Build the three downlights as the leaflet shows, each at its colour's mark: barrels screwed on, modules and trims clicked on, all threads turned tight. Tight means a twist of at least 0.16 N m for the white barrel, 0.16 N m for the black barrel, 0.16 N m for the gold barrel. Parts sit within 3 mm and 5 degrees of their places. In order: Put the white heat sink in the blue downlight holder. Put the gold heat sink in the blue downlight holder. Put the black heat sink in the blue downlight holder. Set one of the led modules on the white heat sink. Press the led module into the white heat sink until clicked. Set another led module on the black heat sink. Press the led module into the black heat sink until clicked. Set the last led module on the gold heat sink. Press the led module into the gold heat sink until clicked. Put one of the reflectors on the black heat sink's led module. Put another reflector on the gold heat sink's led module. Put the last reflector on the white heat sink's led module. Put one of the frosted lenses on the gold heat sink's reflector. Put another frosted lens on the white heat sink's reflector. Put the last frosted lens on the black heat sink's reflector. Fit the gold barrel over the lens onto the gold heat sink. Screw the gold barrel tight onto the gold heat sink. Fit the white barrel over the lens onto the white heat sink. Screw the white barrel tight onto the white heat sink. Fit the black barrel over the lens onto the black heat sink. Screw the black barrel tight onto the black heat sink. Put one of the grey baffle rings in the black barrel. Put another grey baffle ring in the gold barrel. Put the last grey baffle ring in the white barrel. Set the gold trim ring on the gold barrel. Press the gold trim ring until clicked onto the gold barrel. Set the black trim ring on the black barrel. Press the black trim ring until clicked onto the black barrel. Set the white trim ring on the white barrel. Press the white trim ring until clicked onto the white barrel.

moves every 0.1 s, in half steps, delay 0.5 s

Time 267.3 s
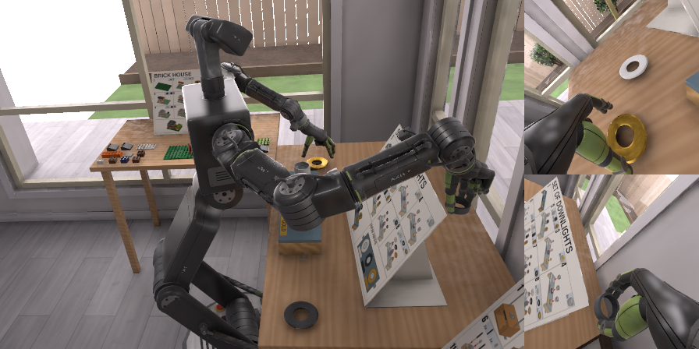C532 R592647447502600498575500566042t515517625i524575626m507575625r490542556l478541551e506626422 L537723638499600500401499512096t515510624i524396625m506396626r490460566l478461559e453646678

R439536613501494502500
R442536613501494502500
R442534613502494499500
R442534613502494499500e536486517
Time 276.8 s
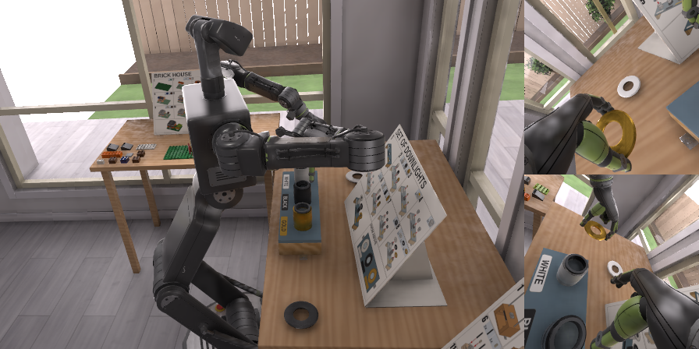C532 R534696558500600499552500586096t515490624i524604625m507604626r490540566l478539560e546629466 L536704624500600500402500521083t515503625i524406626m506405625r490458556l478458551e454643679

R506526373498516501500e382518403 L491484370500522500500t499488501r500499499
R495526375498520501500 L485488370500522500500
R485526378500524500500 L477492372500522500500
R475526379500528500500 L468494374500522500500
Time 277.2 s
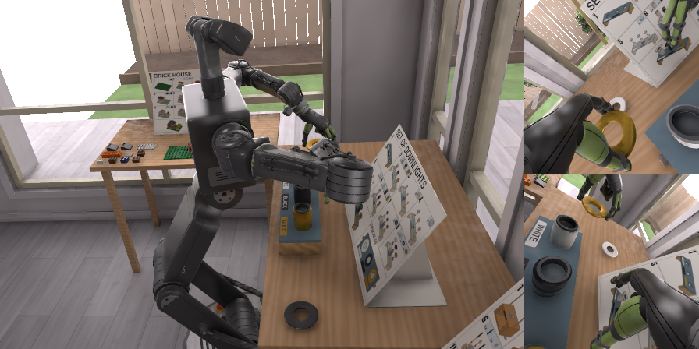C532 R541701533500600500552500585096t515490624i524604625m507604626r490540566l478539560e529631439 L534695603500600500406500533083t515503625i524406626m506405625r490458556l478458551e469645676

R468526380500532500500 L461496378500522500500
R457526386498536501500 L458496381499522498500
R449524388498540501500 L454498379499520498500
R441524392500542500500 L452498377497518500500e570510373
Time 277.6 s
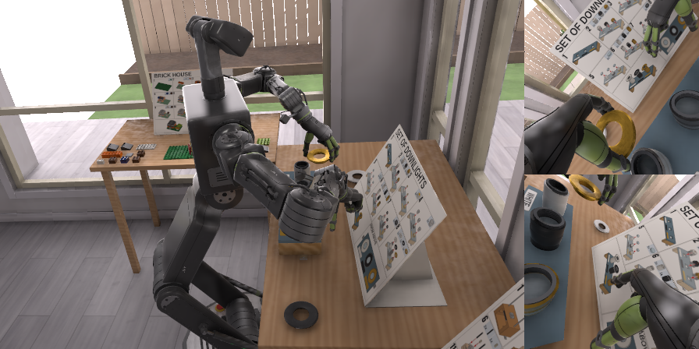C532 R542707506500600500564500577096t515490624i524604625m507604626r490540566l478539560e501636419 L532692575499600500412500548082t514503625i524406626m506405625r490457556l478458551e495650663

R435522395499542498500 L452500380498516501500
R428522398497540500500 L457502392500514500500
R423522405498540501500 L461508406499510498500
R424520415500536500500 L473512438499506498500
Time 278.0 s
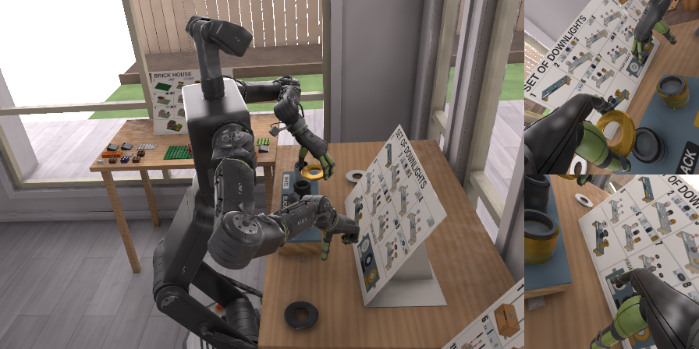C532 R533713481500600500582500558096t515490624i524604625m507604626r490540566l478539560e466638414 L523692549500600500421500561082t514503625i524406626m506405625r490457556l478458551e515655640

R429516427500530500500 L485518468
R443512443498518501500 L496512490t501489502
R460508463498510501500 L500504500
R480504483
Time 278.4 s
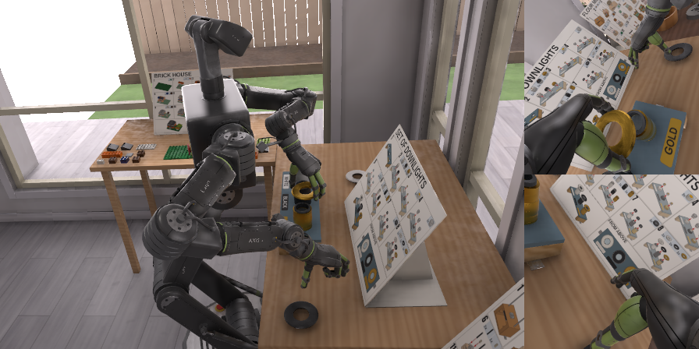C532 R519718458500600500595500530096t515490624i524604625m507604626r490540566l478539560e437633421 L514693525500600500428500569082t514503625i524406626m506405625r490457556l478458551e524657614

hold
R501498502
hold
hold
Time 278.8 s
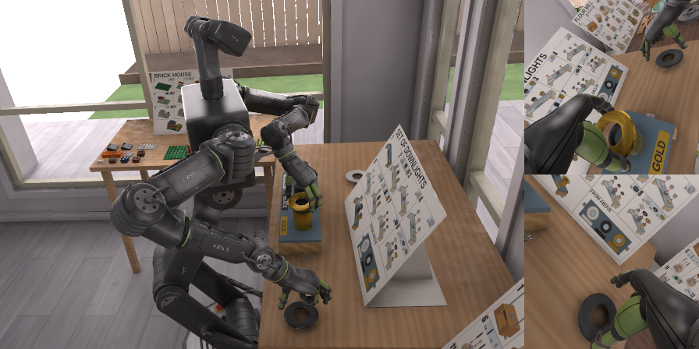C532 R506721445500600500599500515096t515490624i524604625m507604626r490540566l478539560e427625428 L512696521500600500428500570083t515503625i524406626m506405625r490457556l478458551e524659609

hold
R501498504 L498500504
R502500506 L500500506
hold
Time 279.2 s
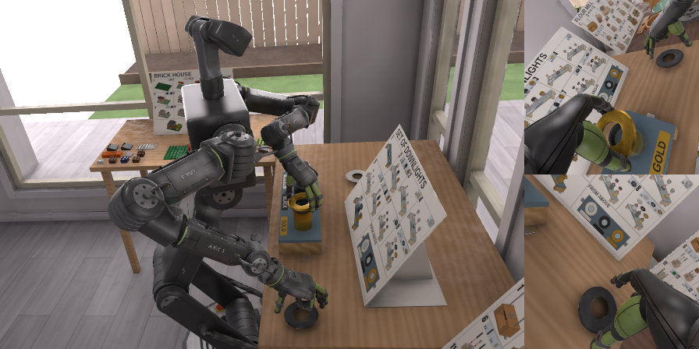C532 R506721444500600500599500515096t515490624i524604625m507604626r490540566l478539560e426624428 L512696520500600500428500570083t515503625i524406626m506405625r490457556l478458551e524659609

R501498504 L501498504
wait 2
L500498503500500503500
L501502504495500510500
L501504504492500515500
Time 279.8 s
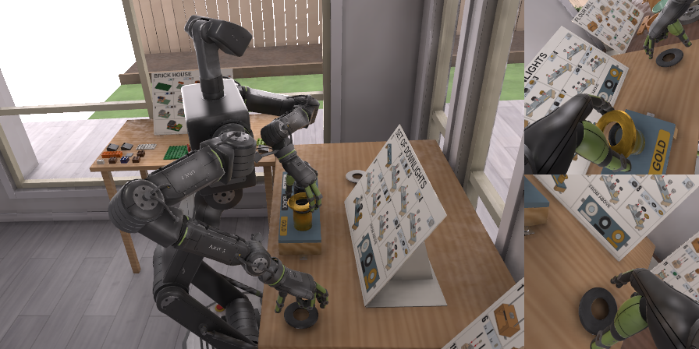C532 R506721445500600499599500515096t515490624i524604625m507604626r490540566l478539560e426625428 L512696521500600500428500570083t515503625i524406626m506405625r490457556l478458551e524659610

L501506504494500511500
L500508503
L500510500
R498498501 L501510502
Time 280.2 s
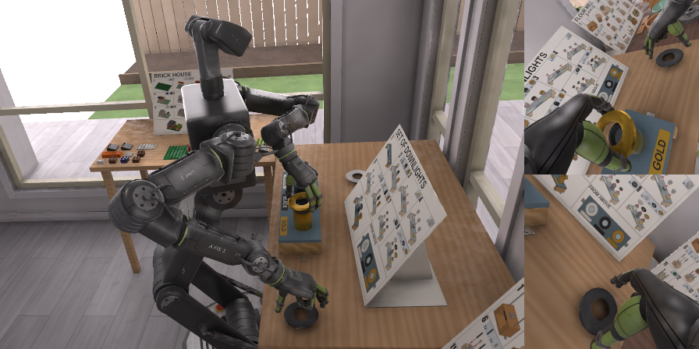C532 R506721445500600500599500515096t515490624i524604625m507604626r490540566l478539560e426625428 L512696521498600499428499570083t515503625i524406626m506405625r490457556l478458551e523660611

L500510503
L500510503t501492501i500505500m499503500
L500506503t500498500i500501500m500501500
Lt500501500i500499500m500499500
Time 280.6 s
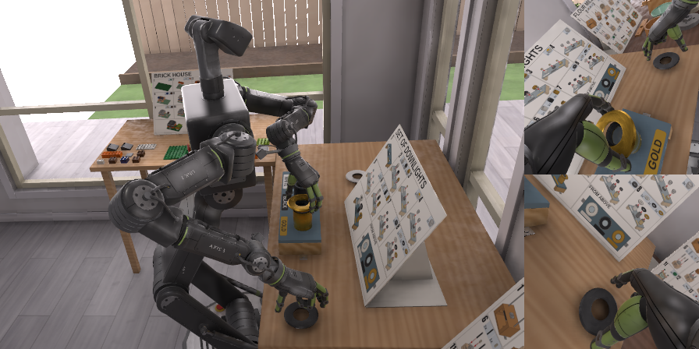C532 R506721445500600499599500515096t515490624i524604625m507604626r490540566l478539560e426625428 L512698521492600496429497570083t515503625i524406626m506405625r490457556l478458551e522662614

Lt500503500i500496500m500496500
Lt500504499i500495500m500495500
hold
Lt500501500i500495500m500495500r500501504l500501503
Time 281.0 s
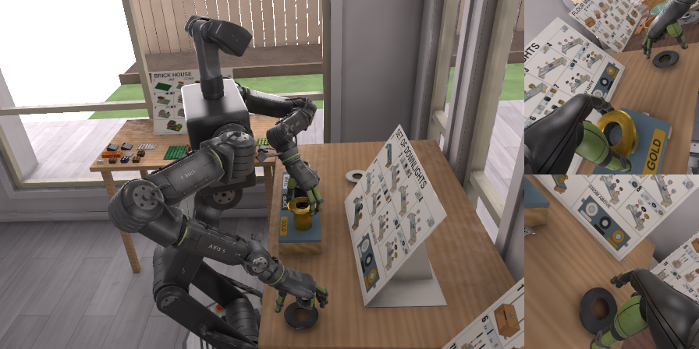C532 R506721445500600499599500515096t515490624i524604625m507604626r490540566l478539560e426625428 L512700521492600496429497570083t515504625i524407625m506405625r490457556l478458551e522663614

Lt500501500r500501503
Lr500502507l501502506
Lt500501500r500501504l501501503
Lr500500504l501502503
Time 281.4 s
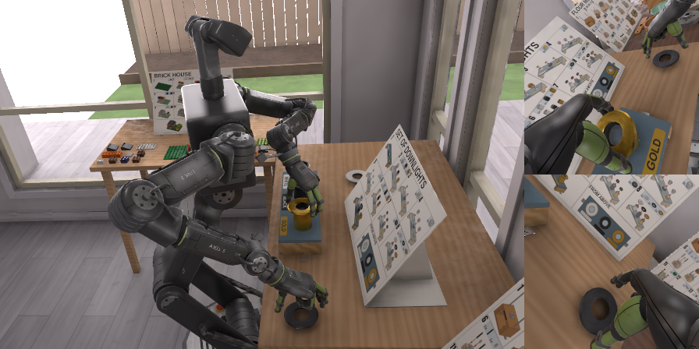C532 R506721445500600499599500515096t515490624i524604625m507604626r490540566l478539560e426625428 L512700521492600496429497570091t515507624i524401625m506401625r490457556l478458551e522663614

Lr500500502l501501503
Lr500500502
Lr500500502
Lr500500502l500500501
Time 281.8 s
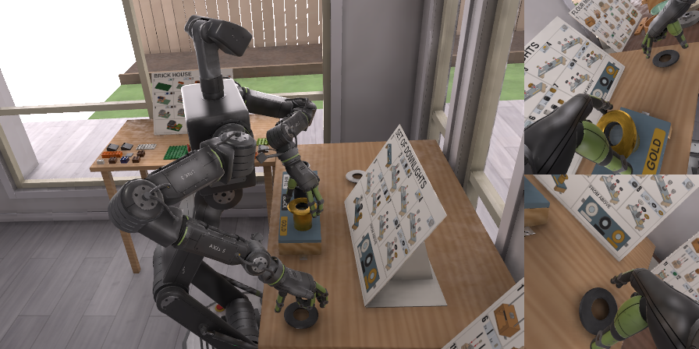C532 R506721445500600499599500515096t515490624i524604625m507604626r490540566l478539560e426625428 L512700521492600496428497570096t515509624i524397625m506397626r490459561l478460555e522663614

hold
L501488504505500490500r500501501
L501478504508500485500
L501478504506500489500
L501484504t500492501i500506500m500507500e508482493
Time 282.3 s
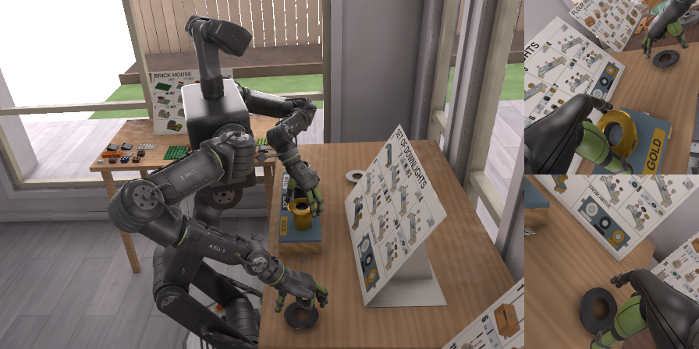C532 R506721445500600499599500515096t515490624i524604625m507604626r490540566l478539560e426625428 L512700521492600496428497570096t515509624i524397625m506397626r490459565l479461559e522663614

L501490504t500487501i500510500m500511500
L500494503t500488500i500510500m500511500
L500496503t500491500i500510500m500512500
Lt500498500i500500499m500501500
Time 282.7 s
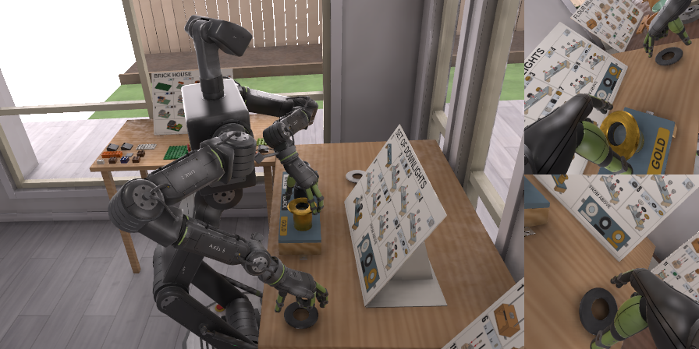C532 R506721445500600500599500515096t515490624i524604625m507604626r490540566l478539560e426625428 L512697522499600500428500570096t515509624i524397625m506397626r490460566l479461559e523660611

Lt500496500i500503500m500503500r500500499l500499500
Li500504500m500504500r500499500
Lr500500501
L500502503t500497500i500504500r500500501
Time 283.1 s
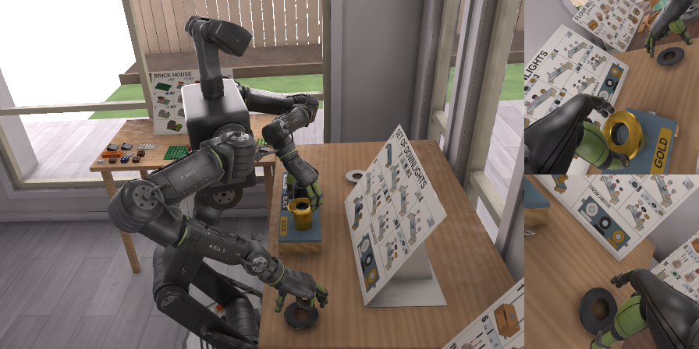C532 R506721445500600499599500515096t515490624i524604625m507604626r490540566l478539560e426625428 L513696522499600500428500570071t515496625i524410626m506410626r490460566l479461559e524658611

Lt500497500i500501500r500500499
L500504500t500491500i500503500m500504499r500500497l501500498
L500506500t500499500i500501500m500502500r500500499l501500500
L500510503t500495500i500504500m500504500r500500499l500500499
L500514503t500504500i500499500m500498501r500500502l500500501
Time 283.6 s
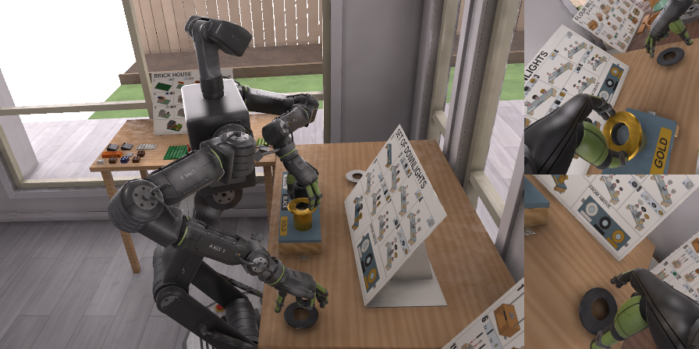C532 R506721445500600499599500515096t515490624i524604625m507604626r490540566l478539560e426625428 L513696522499600500428500570062t515492625i524415626m506415626r490460566l478461559e524659611

L498520504t500504500m500498500r500500501
L498528504t500504500m500497500
L500532506t500505500
L500532506t500505500i501497500m501496500
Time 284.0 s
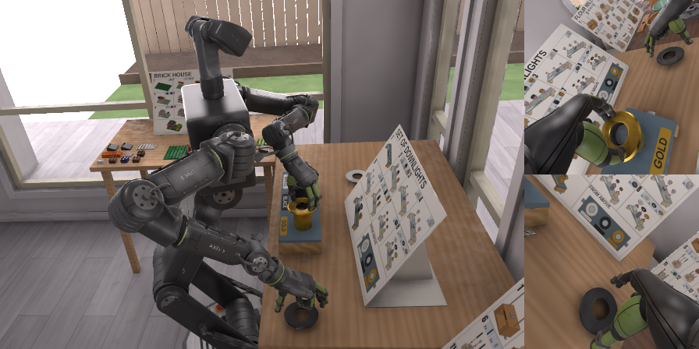C532 R506721445500600499599500515096t515490624i524604625m507604626r490540566l478539560e426625428 L513697522500600500428500570054t515487625i524417626m506418625r490460565l479461558e524659611

Lt500505500
Lt500505500i501496500m501496501
Lt501506500
R503500503e494506502 Li501495500
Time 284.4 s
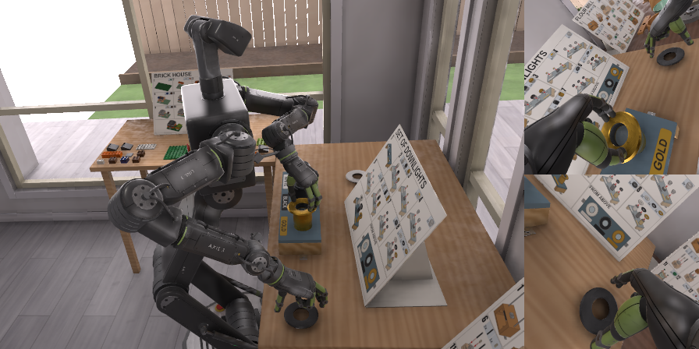C532 R506721445500600499599500515096t515490624i524604625m507604626r490540566l478539560e426625428 L513697522500600499428501570055t515488624i523418625m506418625r490460566l479461559e523660611

R504506507e494518502 L498532507503500500500i501495501
R506516510e494528500 Lt501506501
R505528509e499538498 Li501494501m500496502
R504534505t500505501i500496501m500496500e497542500 Lt501507501
R501530502e497534500 Li502493500
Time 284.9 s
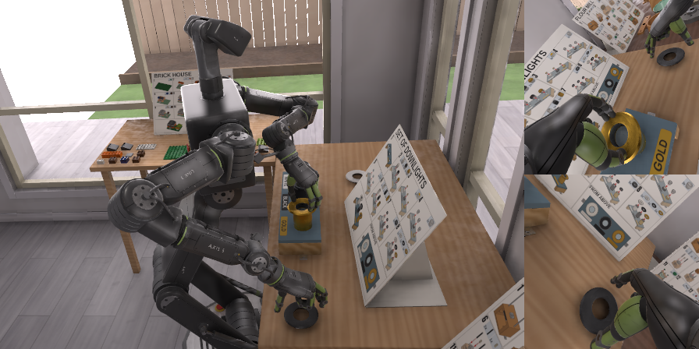C532 R506721445500600499599500515096t515490624i524604625m507604626r490540566l478539560e426625429 L513698522500600499428501570056t515489624i523418625m507417625r490460566l479461559e523660611

R503520500t500506500i500496500m500496500e498522501 Lt501508501m500496501
Rt500504500i500497500m500496500
R503502503t500504500i500497500m500496500 Lt502508501i500501500
Rt500505500i500497500m500496500 Li499504500m500494502
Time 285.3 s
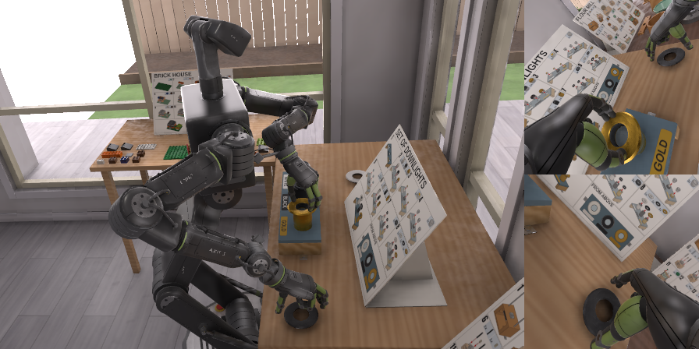C532 R506726447500600500599500515096t515490624i524604625m507604626r490540566l478539560e425633428 L513697522500600498428501570056t515488624i523418625m507417625r490460566l479461559e523660611

Ri500497500m500495500
Rt500499500i500497500m499500500
Rt500504501i500501500m500499500 Lm501493502
Rt500510501i500499500m500497500r500500498l501500498 Lt503508500
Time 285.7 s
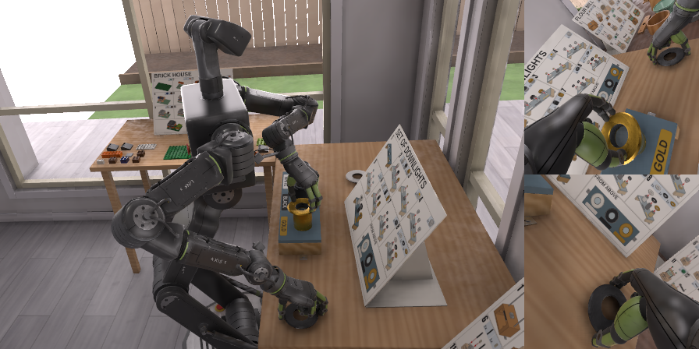C532 R506730446500600500599500515086t515497624i523598626m507598626r490540566l478539560e425636429 L513698521500600499428500570060t514490624i525412625m506418625r490460566l479461559e523660611

Rt500516501i500496501m500494500r500500497 Lm501492502
Rt500513501i500494501m500493500l501501497 Lt503509500
Ri500493501m500492500r500500497
Ri499493501r500500497l501500498 Lm500491503
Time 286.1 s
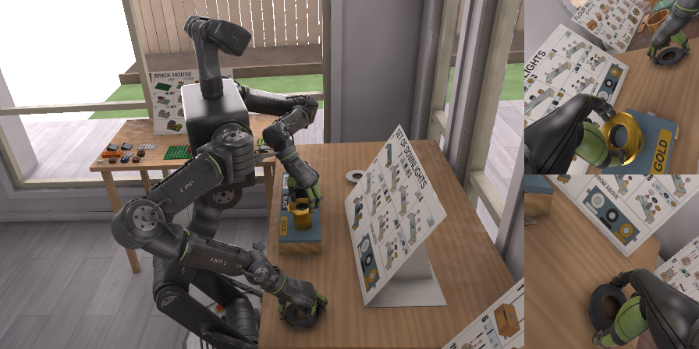C532 R506730446500600500599500515083t515497624i523595626m506596626r490540566l478539560e425636429 L513697521500600500428500570058t514489625i524416625m506418625r490460566l479461559e524660611

R501498502i499494501l500500498
R503498500t500513501r500500497l500500498
Lm501490502
R503498500r500501497l500501498 Lt504510500
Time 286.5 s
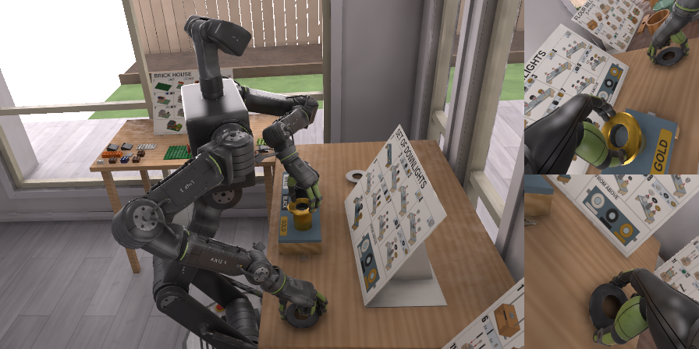C532 R506730446500600500599500515080t515501625i524596626m506596625r490540563l479540557e425636429 L513698521500600500428500570058t515489624i524416625m506418625r490460566l479461559e523660611

hold
Lm500489502
Rr500501498l500501498
Re509490492
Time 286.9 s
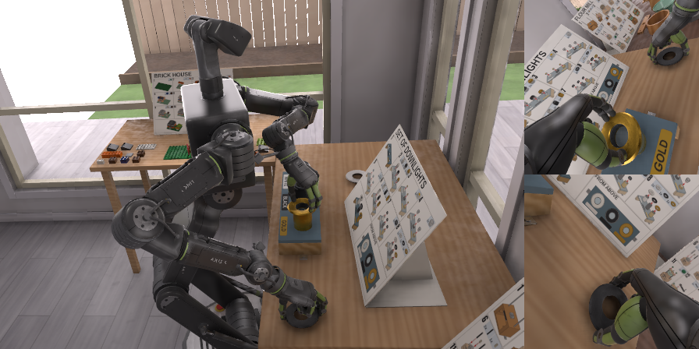C532 R506730446500600500599500515080t515500625i524595626m506595625r490540560l479540554e425636429 L513697521500600499428500570058t514489624i524416625m506418625r490460566l479461559e523660611

Re521478485 Lm500488502
R501498502r500501499e528470481
Re531470481 Lt504511500
Re528476484
Re525478486 Lt504512500m500487502
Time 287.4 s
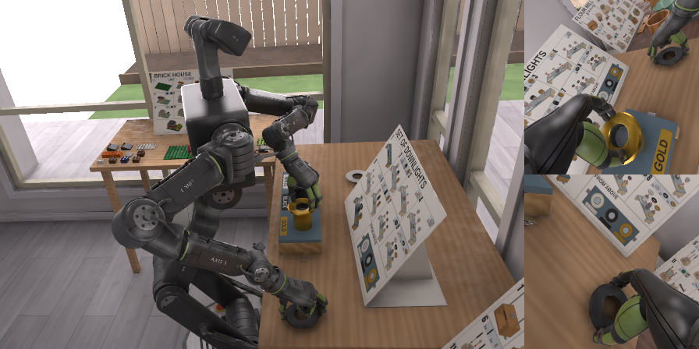C532 R506730446500600500599500515080t515501625i524595626m506595625r490542557l478541552e426635428 L513697521500600499428500570058t515489624i524416625m506418625r490460566l479461559e523660611

Re524480488
Re525484489
Re525482489
Re523484490 Lm501486502
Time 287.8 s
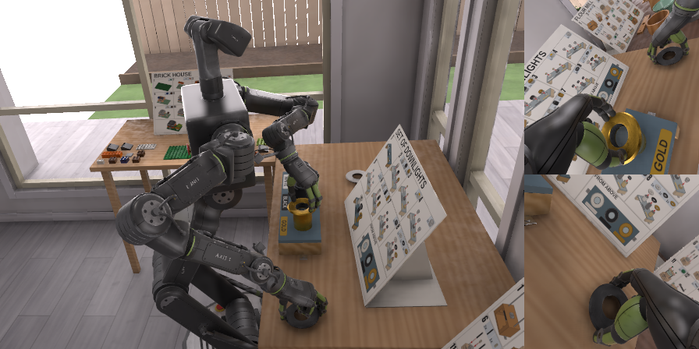C532 R506730446500600500599500515080t515501625i524595626m506595625r490542556l478542551e432629424 L513697521500600499429500570058t515489624i524416625m506417625r490460566l479461559e524660611

R503498500e526484491 Lt505512500
Re526484491
Re531482489
Re533482490 Lt505513500m500485502
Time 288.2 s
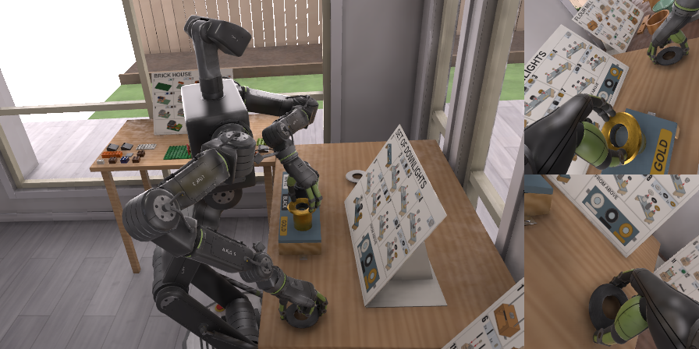C532 R506730446500600500599500515080t515501625i524595626m506595625r490542556l478542551e437625422 L513697521500600499429500570058t515489624i524416625m506417625r490460566l479461559e523660611

Re536480490
Re539480490 L497530508t505518500i500496500m500480502
R503486503 L497516508t505531496i500484500m500465498
R503470503499498498500e502468506 L498502510t506537492m500458495
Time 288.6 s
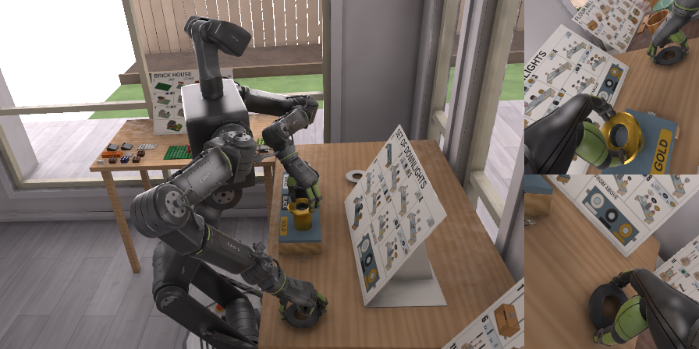C532 R506730446500600500599500515080t515501625i524595626m506595625r490542556l478542551e443622420 L513697521500600499428500570058t515489624i524416625m507417625r490460566l479461559e523660611

R502444506499488498500 L510482521t503526491i499490500m500484497
R502424511500474500500 L521472540499498498500t497501500i500494500m500508501
R506412522500458500500 L540480568499496498500t496489505m500516503
R511410531502444499500 L556490592500494500500t496487506
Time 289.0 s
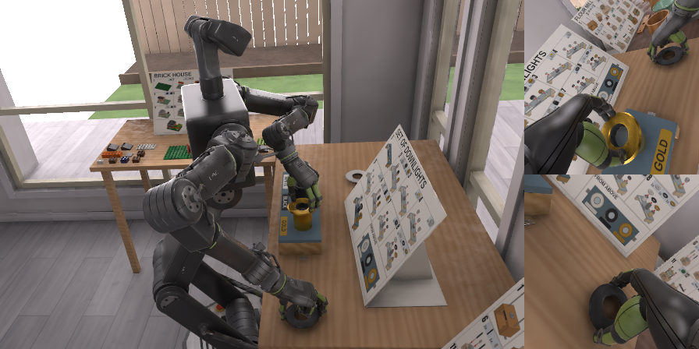C532 R506730446500600500599501515080t515501625i524595626m506595625r490542556l478542551e450617418 L513697522500600500428500570063t516491625i524413626m507413626r490460566l479461559e523660611

R517414544500436500500 L566498607500492500500t498492503e460480619
R523426554500436500500 L570504611500490500500i500499500e449478618
R528440566501434502500t501512501 L573506612500488500500
R531450576503432500500e543514476 L571508610500486500500t499499500
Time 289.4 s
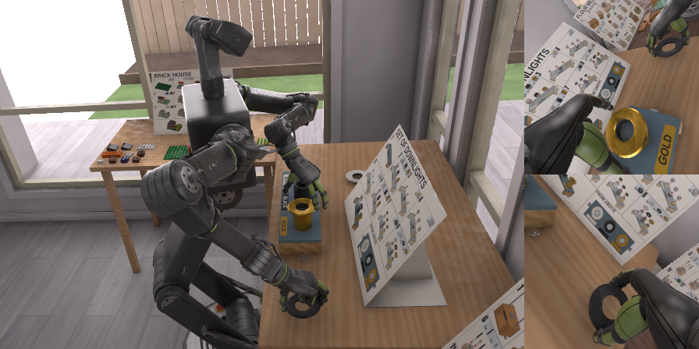C532 R507717447500600499596500528080t515501625i524595626m506595625r490542556l478542551e445605424 L516695527500600500428499569096t519521619i524397625m507389624r490460566l479461559e522657621

R533462588503428500500e568526462 L574510610500484500500
R536472596502428499500e597538459 L576512609500484500500
R536482603500432500500e617552457 L577516608498482501500
R535490607501438502500 L577518605500482500500
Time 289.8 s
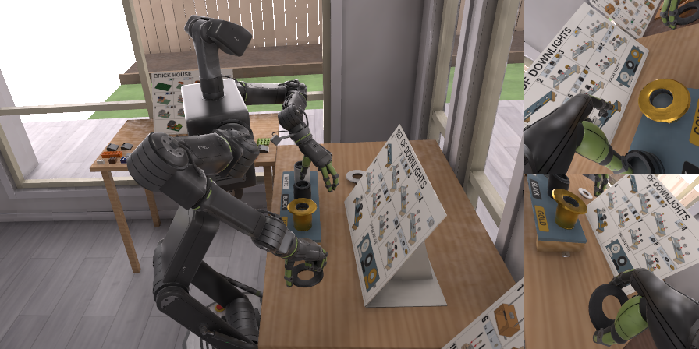C532 R511700457500600499572501569079t515501625i524595626m506595625r490542556l478542551e445599427 L530695550500600500423500564096t516511624i524397625m507395625r490460566l479461559e511653646

R525494608503446500500 L571524595500484500500
R516496608502452499500 L563528583500486500500
R509496608502460499500 L555532576499488498500
R503494611502468499500 L548538567500490497500
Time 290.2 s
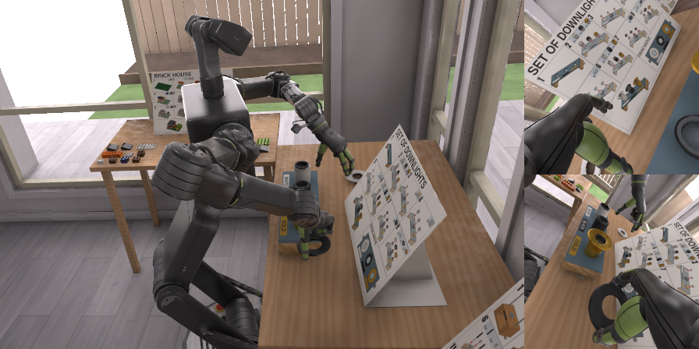C532 R518693476500600499527501596079t516501625i524595626m506595625r490542556l478542551e464607419 L547698573499600500416500555096t515510624i524397625m507395625r490460566l479461559e498651660

R496494612502474499500 L542546561502490499500
R486496615502480499500 L535558549500490500500e502512496
R477498620500488500500 L526562536500492500500e503518492
R469498627 L514558522
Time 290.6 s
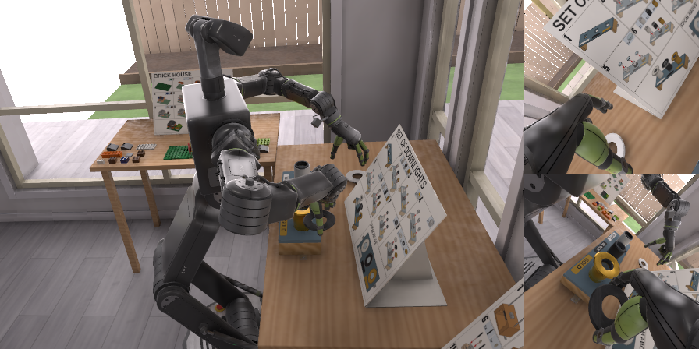C532 R523692499500600499488501599079t516500625i524595626m506595625r490542556l478542551e492633416 L562704593499600500411499545096t515510624i524397625m507395625r490460566l479461559e493651664

R470498624 L506544510500498497500
R474502604502502499500 L500524503
R477504583e535550602
R481508561503502500500e499576594
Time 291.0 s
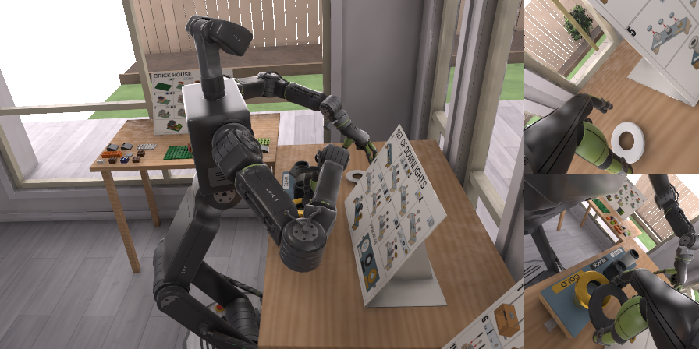C532 R522692522500600499471501596079t516500625i524595626m506595625r490542556l478542551e517663434 L571715605499600500408499538096t515510624i524397625m507395625r490460566l479461559e492655664

R489514539e480570565
R493516519500502500500
hold
hold
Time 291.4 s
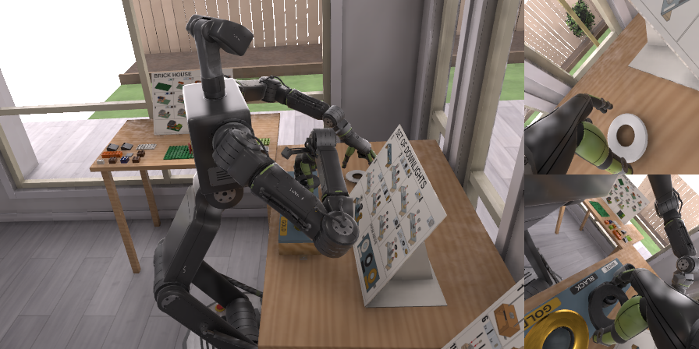C532 R517693547500600499471501596079t516501625i524595626m506595625r490542556l478542551e531675459 L573723607500600500407500537096t515510624i524397625m507395625r490460566l479461559e492658663

hold
hold
hold
hold
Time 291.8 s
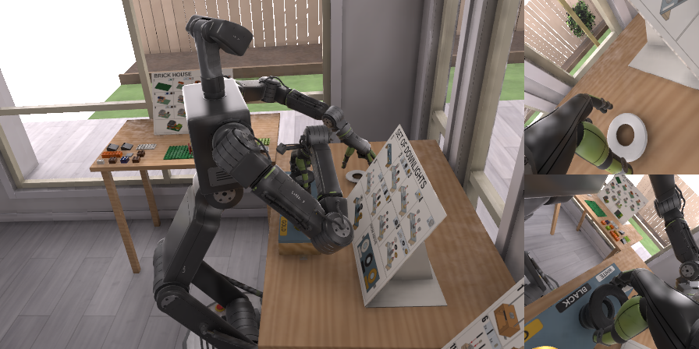C532 R515696555500600499472501596079t516501625i524595626m506595625r490542556l478542551e528684468 L573723607500600500407500537096t515510624i524397625m507395625r490460566l479461559e492658663

R495498497 L496498495
hold
hold
hold
R500500497498500501500
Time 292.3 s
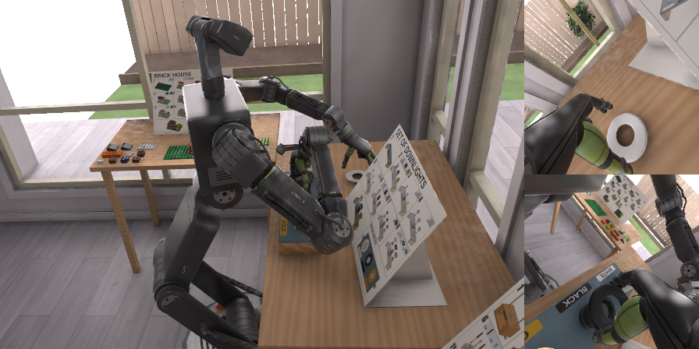C532 R515696554500600499472501596079t516501625i524595626m506595625r490542556l478542551e528684468 L573723607500600500407500537096t515510624i524397625m507395625r490460566l479461559e492658663

R502502496495500504500
R502504493495500504500
R499506496
R499508498
R499510498
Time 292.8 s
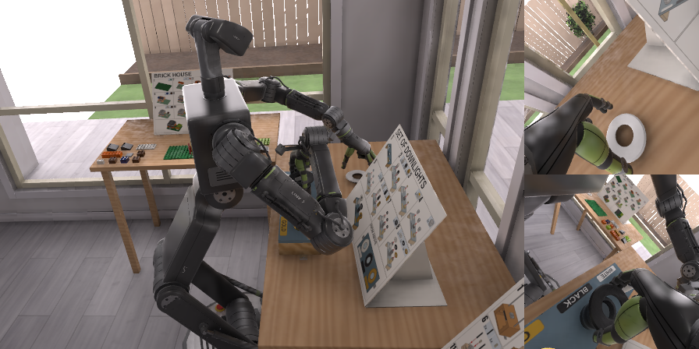C532 R515696554500600499472501596079t516501625i524595626m506595625r490542556l478542551e528684468 L573723607500600500407500537096t515510624i524397625m507395625r490460566l479461559e492658663

R499510498t499512500
R499508498
R499508498t500507500i500497500m500497500
Rt501500500i500499500m500499500
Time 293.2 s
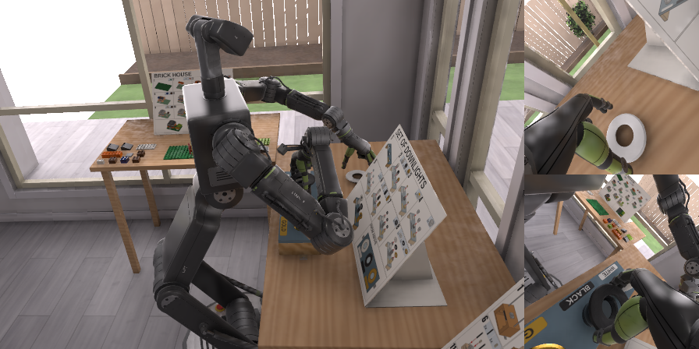C532 R515697553498600497472502596079t516501625i524595626m506595625r490542556l478542551e528684467 L573723607500600500407500537096t515510624i524397625m507395625r490460566l479461559e492658663

Rt501498500i500502500m500502500
Rt500496500i500504500m500504500
Rt500493500i500506500m500507500r500499502l500499501
Rt500493500i500505500m500507500r500499504l501498503
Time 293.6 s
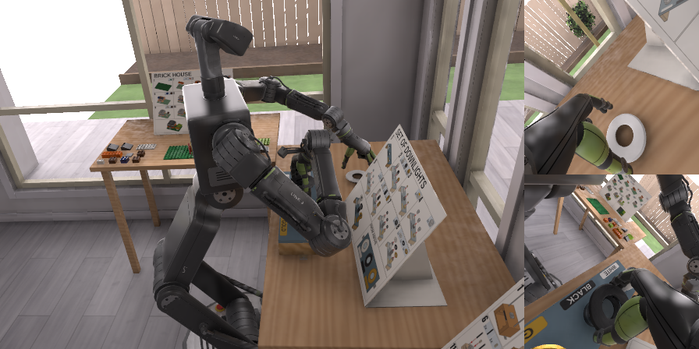C532 R515700553498600497472502596079t515501625i524595626m506595625r490542556l478542551e527685467 L573723607500600500407500537096t515510624i524397625m507395625r490460566l479461559e492658663

Rm500504500l501498506
Rr500499506l500500504
Rt500499500l500500503
Rr500499505l500500502
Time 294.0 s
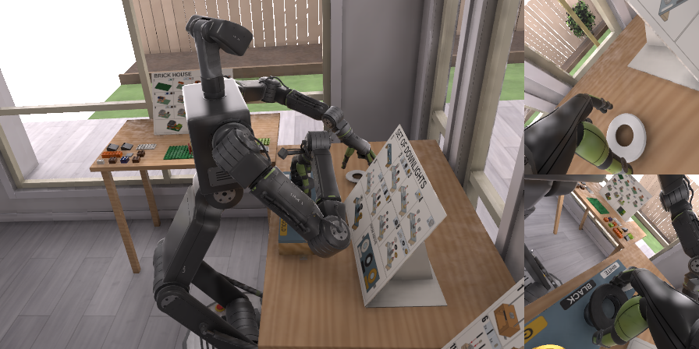C532 R515700553498600497472503596086t515497625i524599626m506598626r490542556l478542551e527685466 L573723607500600500407500537096t515510624i524397625m507395625r490460566l479461559e492658663

Rr500500502
Rr500500502l500500502
hold
R497494500
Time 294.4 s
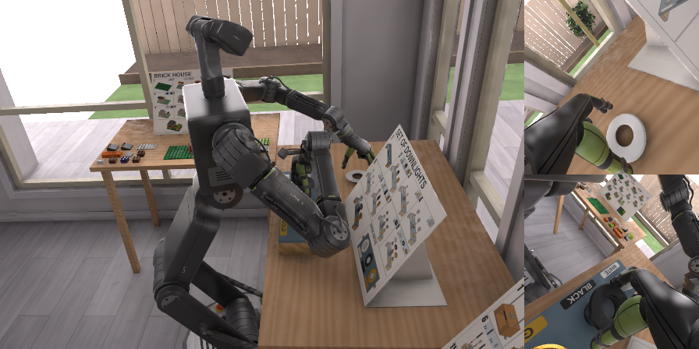C532 R515700553498600497472502596096t516492624i524601626m506604626r490541562l478540556e527685466 L573723607500600500407500537096t515510624i524397625m507395625r490460566l479461559e492658663

R501484502505500496500l501499501
R503478503506500495500
R503480503
R501484502t499512501i500492500m500490500
R500490500t499513501i500491500m500489500
